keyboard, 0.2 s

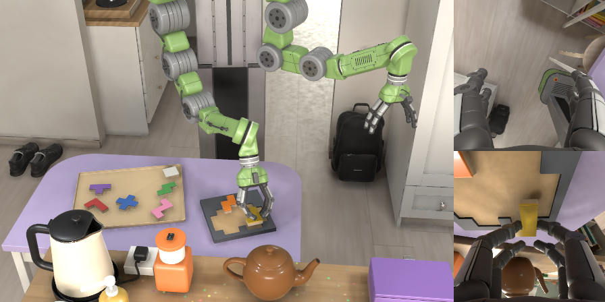R 61 1167 1340, 12 88 -46, 96 1 27, 20, tips 18 -17 147, 18 19 147, -18 15 145, -18 -15 145. L 502 1016 1591, -1 100 -8, -97 -2 -23, 126, tips 18 74 147, 18 -74 147, -18 -74 147, -18 74 147. Base. Camera 1219, -2 57 82, 100 3 0

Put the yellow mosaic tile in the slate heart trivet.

R> d1 f6 s1 i1 e1 j1 x15
